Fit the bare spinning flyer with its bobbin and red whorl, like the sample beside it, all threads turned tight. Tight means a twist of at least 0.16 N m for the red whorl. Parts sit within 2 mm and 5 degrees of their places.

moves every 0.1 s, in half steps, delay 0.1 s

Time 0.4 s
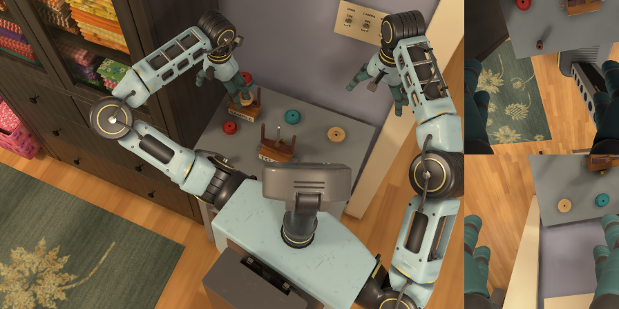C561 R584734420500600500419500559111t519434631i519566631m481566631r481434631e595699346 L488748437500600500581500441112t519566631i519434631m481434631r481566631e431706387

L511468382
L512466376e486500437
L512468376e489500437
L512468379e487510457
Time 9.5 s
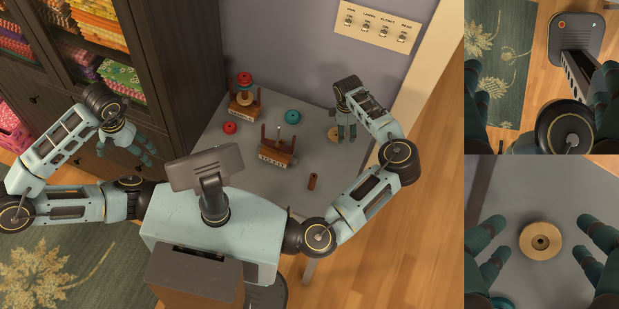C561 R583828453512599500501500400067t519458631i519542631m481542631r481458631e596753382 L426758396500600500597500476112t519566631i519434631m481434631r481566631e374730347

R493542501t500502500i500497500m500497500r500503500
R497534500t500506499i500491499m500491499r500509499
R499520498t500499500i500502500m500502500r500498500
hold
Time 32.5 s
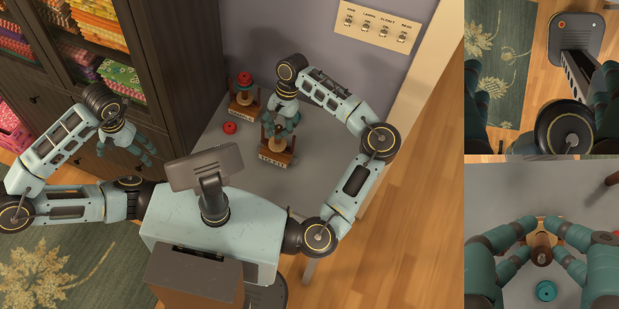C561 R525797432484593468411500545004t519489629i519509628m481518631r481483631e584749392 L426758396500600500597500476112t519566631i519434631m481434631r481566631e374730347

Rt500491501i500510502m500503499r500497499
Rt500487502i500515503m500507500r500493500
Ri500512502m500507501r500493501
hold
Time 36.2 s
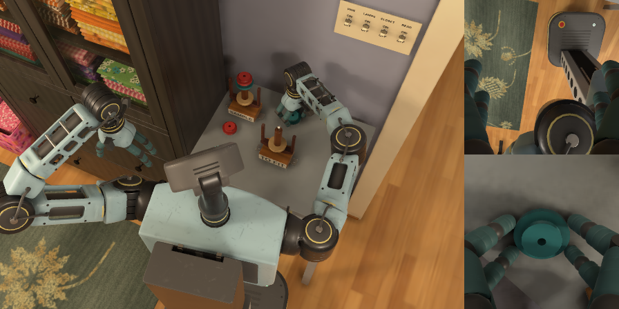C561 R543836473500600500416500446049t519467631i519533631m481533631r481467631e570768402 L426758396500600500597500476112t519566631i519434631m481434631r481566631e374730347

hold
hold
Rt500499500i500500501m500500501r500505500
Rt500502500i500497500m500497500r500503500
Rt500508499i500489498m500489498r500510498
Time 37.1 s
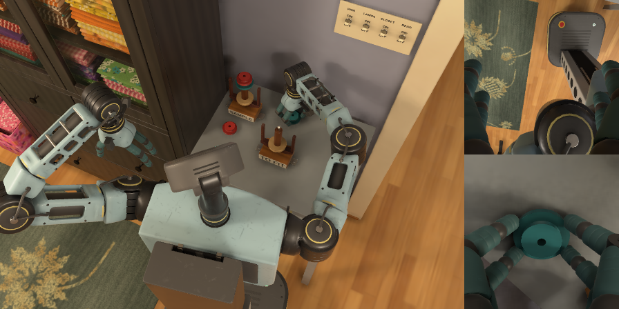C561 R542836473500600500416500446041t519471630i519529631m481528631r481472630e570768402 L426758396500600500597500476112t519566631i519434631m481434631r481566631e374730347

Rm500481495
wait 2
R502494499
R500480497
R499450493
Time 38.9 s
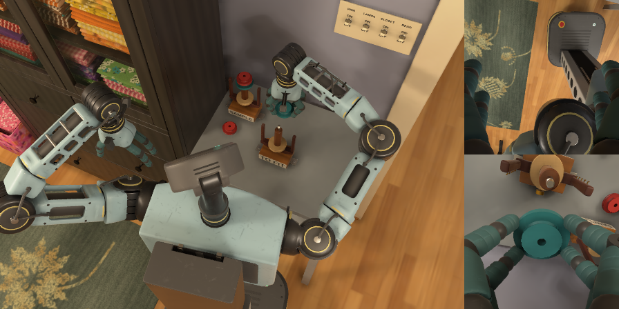C561 R531787447500600501402500521040t519471630i519529631m481528631r481473630e582743391 L426758396500600500597500476112t519566631i519434631m481434631r481566631e374730347

hold
hold
R500500497
hold
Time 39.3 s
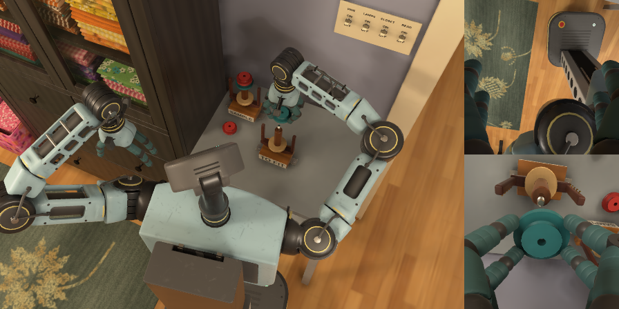C561 R530788444500600500405499530040t519471630i519529631m481528631r481473630e583743390 L426758396500600500597500476112t519566631i519434631m481434631r481566631e374730347

R501500494
R495498481e504490492
R489498463
R488506456
R491516459
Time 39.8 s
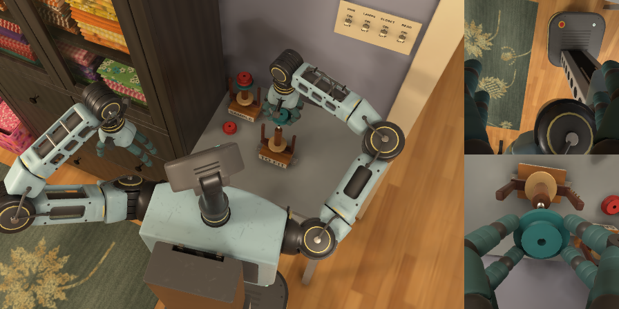C561 R529788441499600500405499530040t519471630i519529631m481528631r481473630e584741388 L426758396500600500597500476112t519566631i519434631m481434631r481566631e374730347

R495518474
R497514487
R499512496
R500510497t499512498i501481495m501481495r501517496
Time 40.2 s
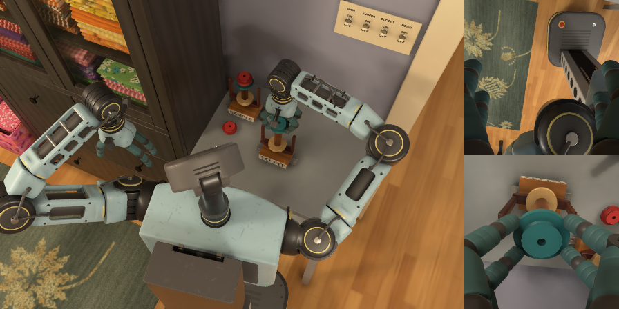C561 R527790436499600500405499530040t519471630i519529631m481528631r481473630e586742387 L426758396500600500597500476112t519566631i519434631m481434631r481566631e374730347

R500508497i501481495m501481495r501517496
Ri501481495m501481495r501518496
Rt499512497i501481495m501481495r501518495
hold
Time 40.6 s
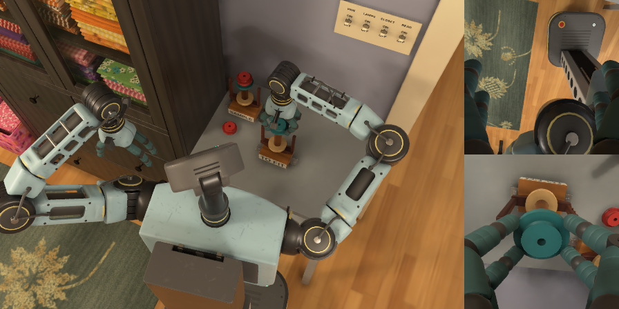C561 R527792436499600500405499530041t519471631i519528631m481528631r481473631e586743387 L426758396500600500597500476112t519566631i519434631m481434631r481566631e374730347

Ri501481495m501481495r501518495
R500500497i501481495m501481495r501518495
R500510497i501481495m501481495r501518495
R500520497i501481495m501481495r501518495
R502526499i501481495m501481495r501518495
R502524499t500509498i501486496m501486496r501513496
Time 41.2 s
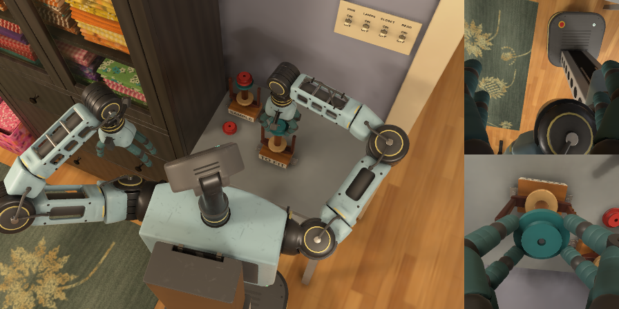C561 R527794436499600500405499530041t519471631i519528631m481528631r481473631e587744387 L426758396500600500597500476112t519566631i519434631m481434631r481566631e374730347

R502524499499500498500t500503499i500495499m500495499r500504499
Rt500498500i500501500m500501500r500499500
Rt500496500i500504500m500503500r500497500
Rt500495500i500505500m500505500r500495500
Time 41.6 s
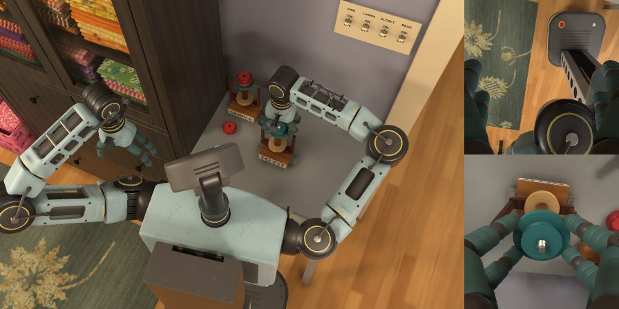C561 R527797436500600500405500530043t519470630i519530631m481529631r481472631e587745388 L426758396500600500597500476112t519566631i519434631m481434631r481566631e374730347

hold
R500498497r500496500
Rm500502500
Rt500499501
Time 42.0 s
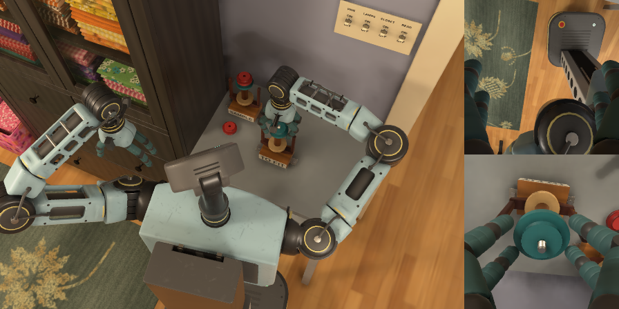C561 R527797436500600500405500530052t519466630i519534631m481533631r481467631e587745388 L426758396500600500597500476112t519566631i519434631m481434631r481566631e374730347

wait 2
R500472497
R497442500t500501500i500499501m500498501r500502501
R485418510500498500500i500500501m500500501r500500501e474464505
R466418522500496500500e454462519
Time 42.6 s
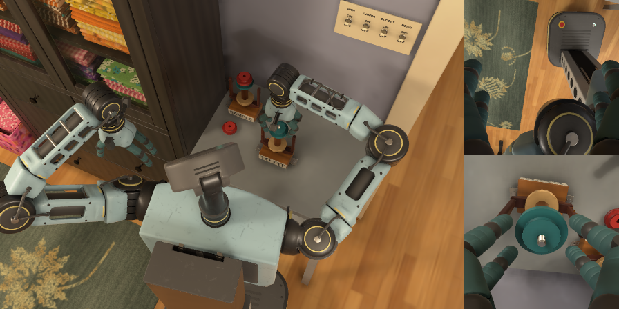C561 R527793436500600500405500530053t519465631i519534631m481534631r481466631e586743388 L426758396500600500597500476112t519566631i519434631m481434631r481566631e374730347

R438454541500490500500e433474538
R418500554500484500500
R407544560500480500500
R409566562503480500500
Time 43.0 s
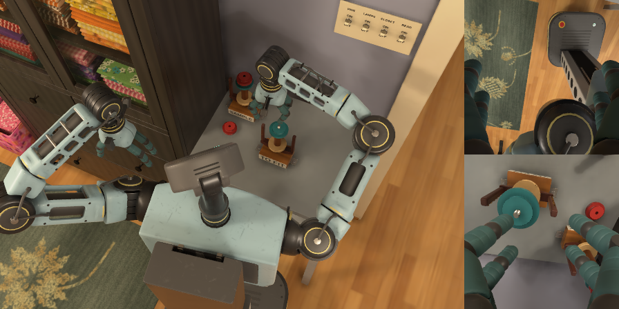C561 R518784442500600499403500525052t519466631i519534631m481534631r481466632e576739393 L426758396500600500597500476112t519566631i519434631m481434631r481566631e374730347

R415582557503482500500
R420590553503484500500
R426598548503484500500e416548536
R429602546504484502500e418552529
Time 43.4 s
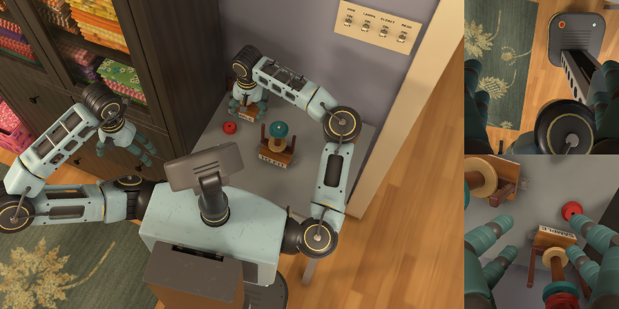C561 R503796453501600499401501514052t519466631i519534631m481534631r481466632e560746403 L426758396500600500597500476112t519566631i519434631m481434631r481566631e374730347

R438610541504486502500e423558522
R449612535503488500500e427564517
R463604524
R478586515503496500500
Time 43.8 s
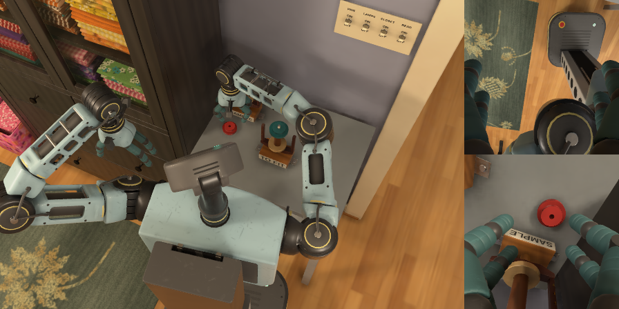C561 R491815460500600499400500506052t519466631i519534631m481534631r481466632e546755407 L426758396500600500597500476112t519566631i519434631m481434631r481566631e374730347

R491556505
hold
hold
hold
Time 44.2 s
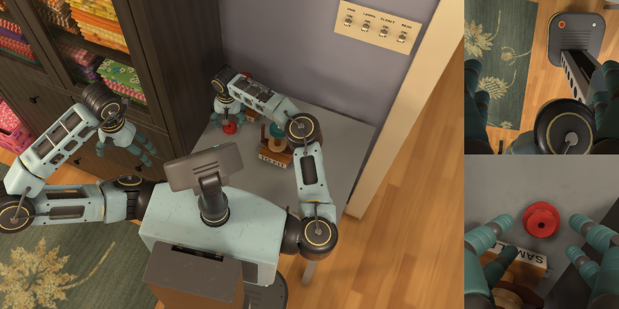C561 R488826462500600500400500504052t519466631i519534631m481534631r481466632e541762408 L426758396500600500597500476112t519566631i519434631m481434631r481566631e374730347

hold
hold
R502516499t500505500i500495500m500495500r500505500
R502532499t500504500i500494499m500494499r500506499
R502542499t500504500i500496500m500496500r500504500
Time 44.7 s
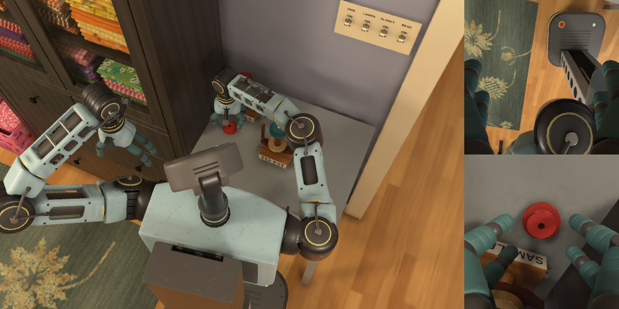C561 R488826463500600500400500504052t519466631i519534631m481534631r481466632e541762408 L426758396500600500597500476112t519566631i519434631m481434631r481566631e374730347

R500542497t500505499i500493499m500493499r500508499
R500536497t500501500i500499500m500499500r500501500
R500526497i500501500m500501500r500499500
R500514497
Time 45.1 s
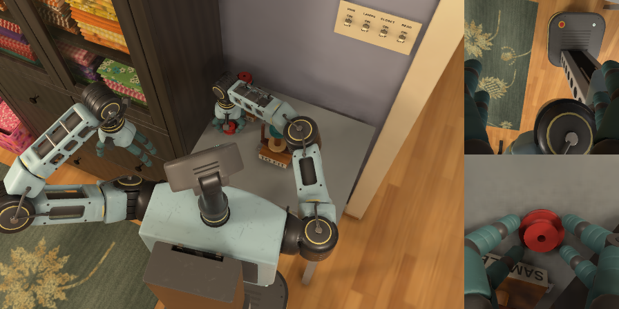C561 R488834463500600500400500504039t519472631i519527631m481527631r481473631e540766408 L426758396500600500597500476112t519566631i519434631m481434631r481566631e374730347

hold
hold
R502504499t500505500i500496500m500496500r500505500
hold
Rm500495500r500505500
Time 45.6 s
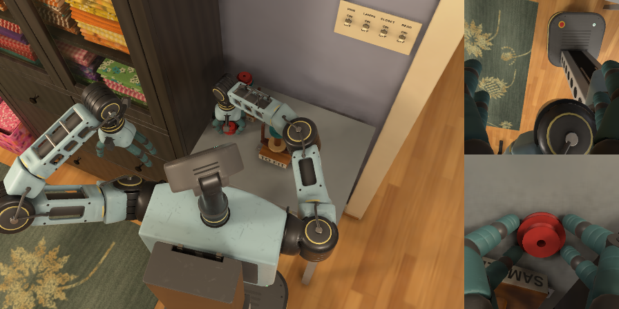C561 R488836463500600500400500504040t519471631i519528631m481528631r481472631e540767408 L426758396500600500597500476112t519566631i519434631m481434631r481566631e374730347

Rt500505500i500495500m500495500r500505500
Rt500501500i500499500m500499500r500501500
Rt500505499i500492498m500492498r500509498
Rt500510497i500484496m500485496r500516495
Rt500513496i500479494m500481494r500521493
hold
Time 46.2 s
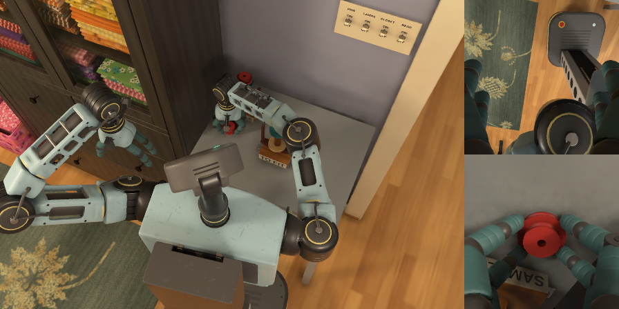C561 R488836463500600500400500504032t519476631i519525631m481523631r481477631e540767408 L426758396500600500597500476112t519566631i519434631m481434631r481566631e374730347

Ri500481494
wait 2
R500494497
R502482496
R503456495e507470499
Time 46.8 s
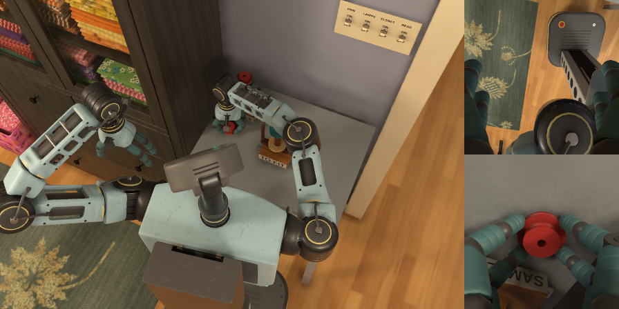C561 R488836463500600500400500504031t519477630i519525631m481522631r481477631e540767408 L426758396500600500597500476112t519566631i519434631m481434631r481566631e374730347

R508428491500498500500
R516402482500486500500
R526388475500472500500
R534390468500450500500
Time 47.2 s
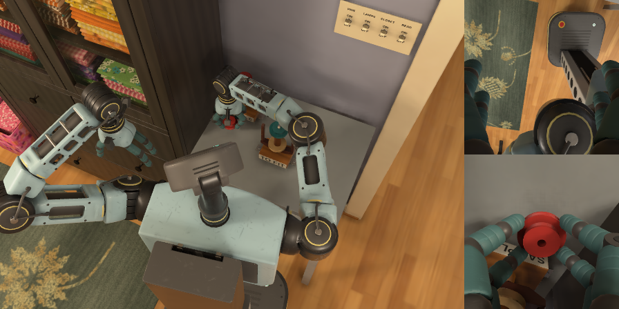C561 R489825462500600500400500502031t520477630i519525631m481522631r481477631e543761408 L426758396500600500597500476112t519566631i519434631m481434631r481566631e374730347

R537402466498432501500e553448486
R539416462497422500500
R539426462499418498500
R540434461499416498500
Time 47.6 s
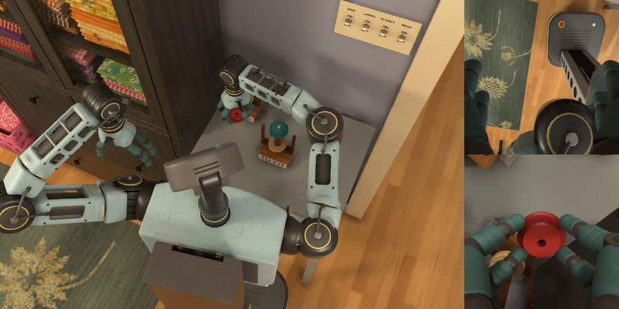C561 R496806456500600501408500462031t520477630i519525631m481522631r481477631e553751406 L426758396500600500597500476112t519566631i519434631m481434631r481566631e374730347

R542438459500416500500
R545444457497416500500e552480479
R545448457499418498500e551482478
R545452457499418498500e548484477
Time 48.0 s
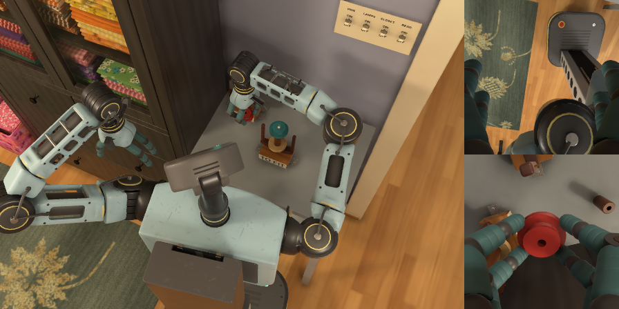C561 R503796449500600501437500422031t520477630i519525631m481522631r481478631e563747402 L426758396500600500597500476112t519566631i519434631m481434631r481566631e374730347

R543458458499416498500e545488477
R543462458499416498500
R542468459499416498500
R540474461499418498500
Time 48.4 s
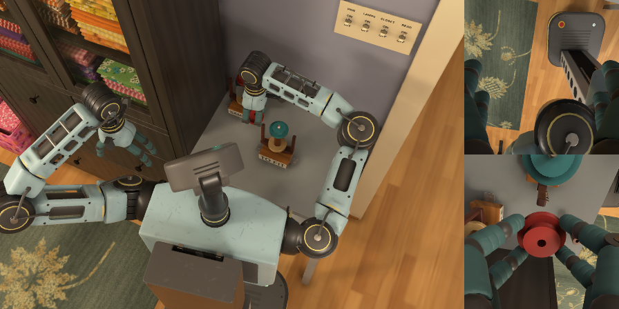C561 R509789443500600501476501403031t520477630i519525631m481522631r481478631e571745398 L426758396500600500597500476112t519566631i519434631m481434631r481566631e374730347

R537478463498418501500
R538484465498418501500
R537492466500420500500e537508479
R534508468499436498500
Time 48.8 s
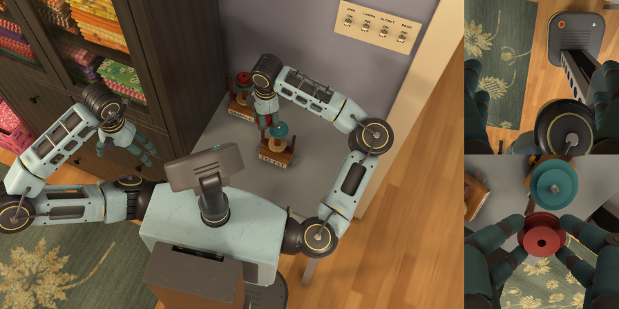C561 R516785437499600501526501403031t520477630i519525631m481522631r481478631e579747395 L426758396500600500597500476112t519566631i519434631m481434631r481566631e374730347

R526520472499454498500
R516520482499474498500
R508510491500488500500
hold
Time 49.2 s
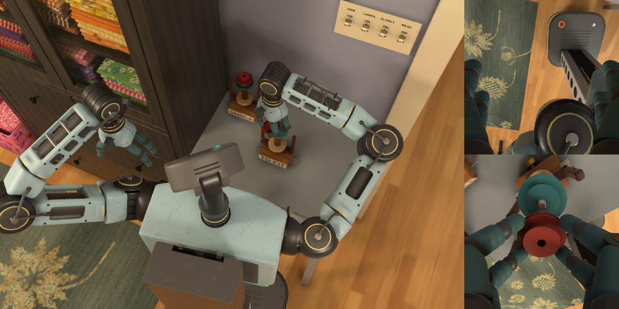C561 R521788432500600500556500417031t520477630i519525631m481522631r481478631e584749392 L426758396500600500597500476112t519566631i519434631m481434631r481566631e374730347

R500500497
hold
R504500499
R515498506
R526496513
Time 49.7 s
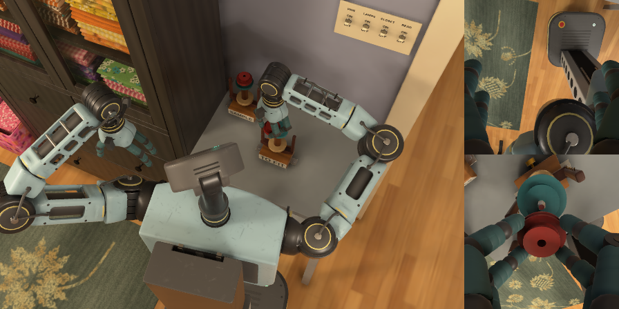C561 R522788432500600500557500417031t520477630i519525631m481522631r481478631e584749391 L426758396500600500597500476112t519566631i519434631m481434631r481566631e374730347

R529502518
R528510516t499511497i501481494m501483494r501518494
R519512511
R511512504
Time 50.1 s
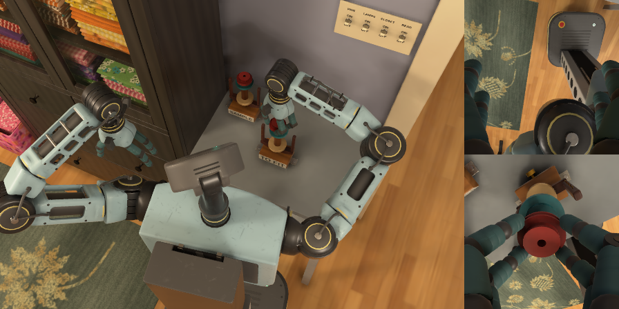C561 R526789435500600500556500417031t519477630i519525631m481522631r481477631e586750391 L426758396500600500597500476112t519566631i519434631m481434631r481566631e374730347

R503512500
R500514497
R500510497
hold
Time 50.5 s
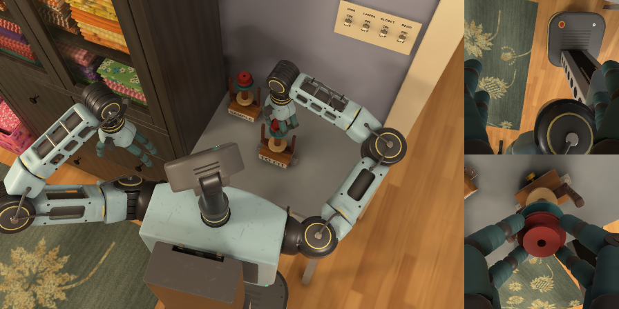C561 R527791436500600500556500417031t519477630i519525631m481522630r481478631e587751390 L426758396500600500597500476112t519566631i519434631m481434631r481566631e374730347

R500502497
hold
Ri501481494m501484494r501518494
R500502497500508500500t499510497i501482494m501484494r501517494
R500502497500550500500t499509498i501483495m501486495r501515495e499492498
R500502500500598500500t499508498i501485496m501487496r501514496
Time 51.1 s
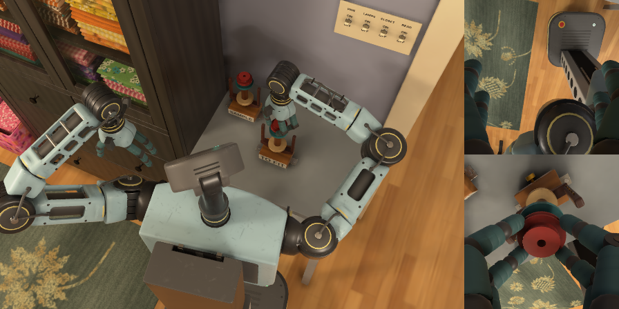C561 R527791436500600500554500416031t519476630i519525631m481522630r481478631e587752390 L426758396500600500597500476112t519566631i519434631m481434631r481566631e374730347

R500502500500632500500i501485496m501488496r501513496e499484496
R500502500500646500500t499508498i501486496m501489497r501513496
R502502499500650500500i501486496m501489497r501512496e499482496
R502502499500650500500t499507498i501487496m501489497r501512496
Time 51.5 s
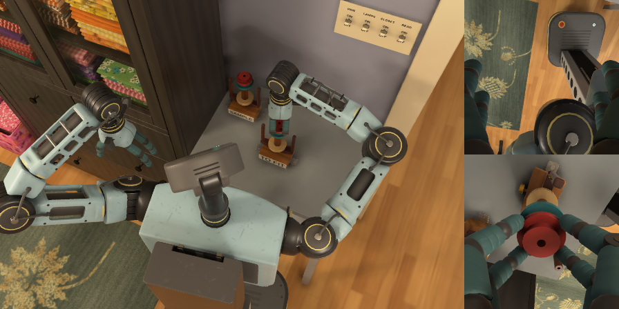C561 R527791436500600500492500400032t519476631i519525631m481522630r481477631e587749390 L426758396500600500597500476112t519566631i519434631m481434631r481566631e374730347

R502502499500650500500i501487496m501489496r501512496e499480493
R502502499501650502500i501487497m501490497r501512497
R502502499501652502500i501487496m501490497r501512496
R503502498500652503500i501488497m501490498r501512497e499482493
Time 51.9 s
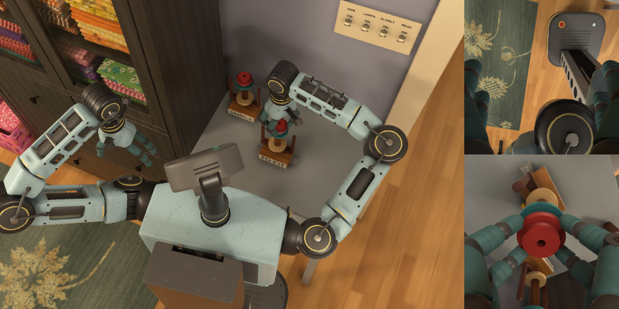C561 R527791436500600501412501453032t519476630i519524630m481522630r481477631e586746389 L426758396500600500597500476112t519566631i519434631m481434631r481566631e374730347

R503502498498650501500i501488497m501490498r501512497
R503502498498650501500i501488497m501490497r501512497
R503502498500650500500i501487497m501489497r501512497e497480492
R502502496500650500500i501487497m501490497r501512497
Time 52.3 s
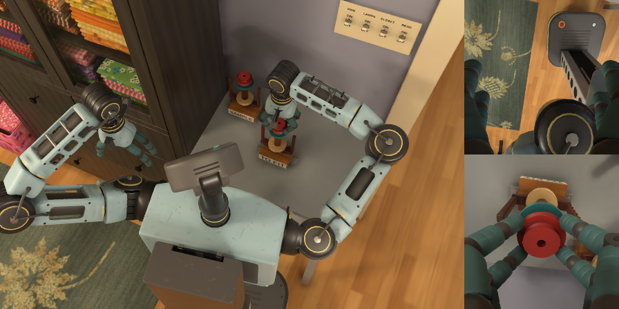C561 R527791436500600500408500540032t519476630i519525631m481522631r481477631e586743388 L426758396500600500597500476112t519566631i519434631m481434631r481566631e374730347

R502502496500650500500i501487497m501490497r501512497e495474491
R502502496500650500500i501487497m501490497r501511497
R502502496500650500500i501487497m501490497r501512497e495476491
R502502496501652502500i501487497m501490497r501511497
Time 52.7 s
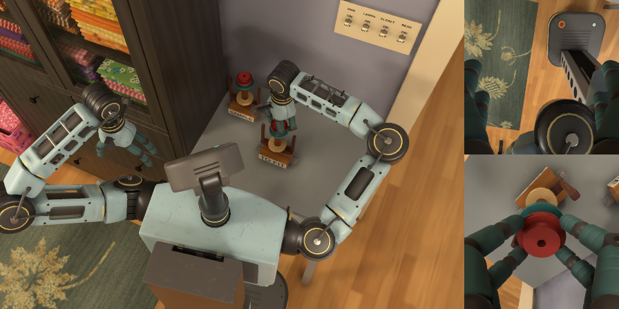C561 R528791436500600500474500597032t519476630i519525631m481522630r481477631e585739386 L426758396500600500597500476112t519566631i519434631m481434631r481566631e374730347

R500502497501652502500i501487497m501490497r501511497e493474488
R500502497501650502500i501487496m501490497r501511497
R499502496500650500500i501487496m501490497r501511497
R499502496500650500500t500505499i501490498m501492498r501509498e487470490
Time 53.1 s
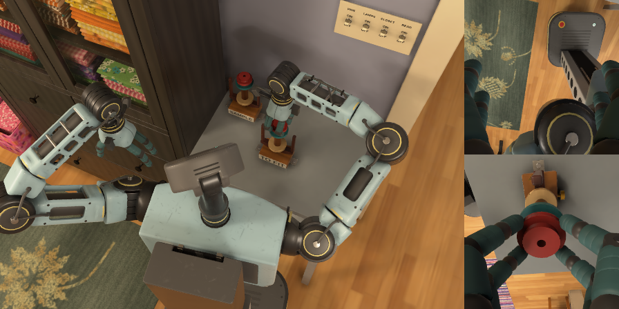C561 R528792436500600500560500580032t519476630i519525631m481522630r481477631e584735384 L426758396500600500597500476112t519566631i519434631m481434631r481566631e374730347

R500502497500650500500t500502499i500497499m500497499r500503499
R499502498500634500500t500499500i500501500m500501500r500499500
R499502498500550500500t500497500i500503500m500503500r500497500e493490498
R500502500500456500500t500496500i500505500m500505500r500496500
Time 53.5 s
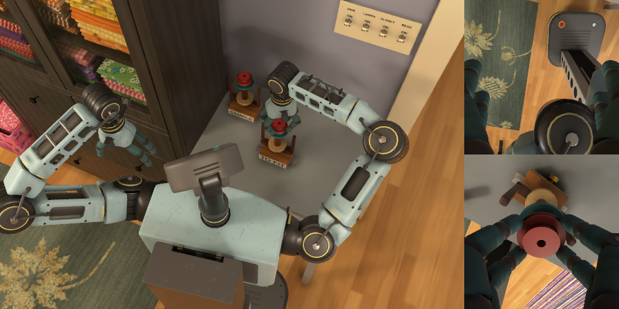C561 R527792436500600500600500509035t519475630i519526631m481524631r481476631e582730383 L426758396500600500597500476112t519566631i519434631m481434631r481566631e374730347

R500502500500386500500t500496500e509520508
R502500499500358500500t500498500i500502500
R502498499500352500500m500502500r500497500e512526509
R500498497500350500500t500499500m500502500
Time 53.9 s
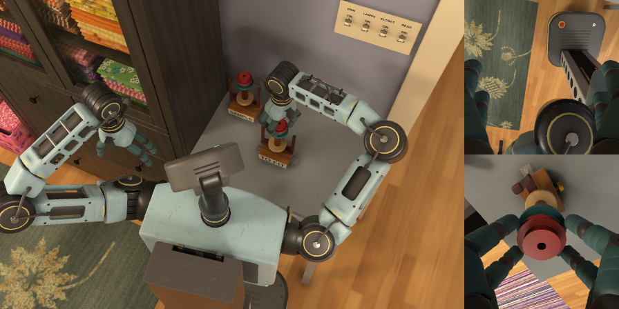C561 R527792436500600500582500557042t519471630i519530631m481528631r481472631e583733384 L426758396500600500597500476112t519566631i519434631m481434631r481566631e374730347

R500498497500352500500e509524508
R500500497500352500500
R502500499500352500500m500501500e506522508
R502500499500350500500t499499501
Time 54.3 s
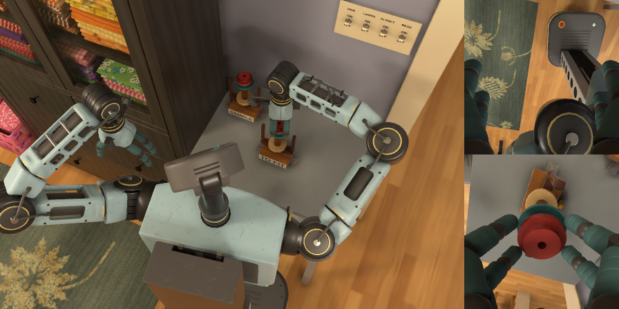C561 R527792436500600500496500600043t519470630i519530631m481529631r481470631e585737386 L426758396500600500597500476112t519566631i519434631m481434631r481566631e374730347

R502500499500350500500
R500500497500352500500e505522509
R500500497500352500500
R500498497500352500500m500501501e502516506
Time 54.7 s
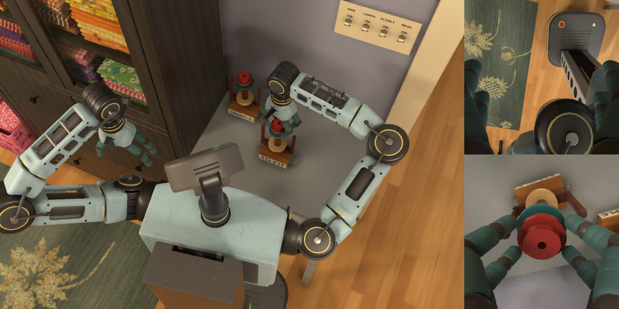C561 R527792436500600500419500559044t518469631i519530631m481530630r481470631e586742387 L426758396500600500597500476112t519566631i519434631m481434631r481566631e374730347

R500500497500352500500
R500500497500352500500
R499500498502350499500e501518507
R500500497502350499500
